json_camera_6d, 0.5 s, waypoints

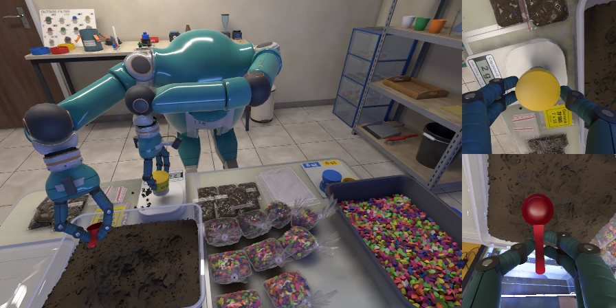R -286 164 503, 21 95 24, 87 -29 39, 8, tips 0 -13 144, 12 13 146, -12 13 146. L -213 67 707, 1 83 56, -10 55 -83, 54, tips 0 35 145, 12 -35 147, -12 -36 146. Base. Camera 576, -1 -83 -56
{"right": {"position": [-0.286, 0.164, 0.503], "rotation": [-0.438, -0.128, 0.890, 0.874, -0.292, 0.389], "gripper": 0.008, "thumb": [0.000, -0.013, 0.144], "index": [0.012, 0.013, 0.146], "middle": [-0.012, 0.013, 0.146]}, "left": {"position": [-0.213, 0.067, 0.707], "rotation": [0.995, 0.053, -0.090, -0.104, 0.553, -0.827], "gripper": 0.054, "thumb": [0.000, 0.035, 0.145], "index": [0.012, -0.035, 0.147], "middle": [-0.012, -0.036, 0.146]}, "base": [0.000, 0.000, 0.000]}

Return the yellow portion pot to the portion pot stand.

{"right": {"position": [-0.311, 0.160, 0.518], "rotation": [-0.066, -0.142, 0.988, 0.997, -0.040, 0.061], "gripper": 0.000, "thumb": [0.000, 0.010, 0.133], "index": [0.012, -0.005, 0.138], "middle": [-0.012, -0.006, 0.137]}, "left": {"position": [-0.130, 0.034, 0.709], "rotation": [0.995, 0.053, -0.090, -0.104, 0.552, -0.827], "gripper": 0.039, "thumb": [0.000, 0.016, 0.141], "index": [0.012, -0.020, 0.144], "middle": [-0.012, -0.021, 0.144]}, "base": [0.000, 0.000, 0.000]}
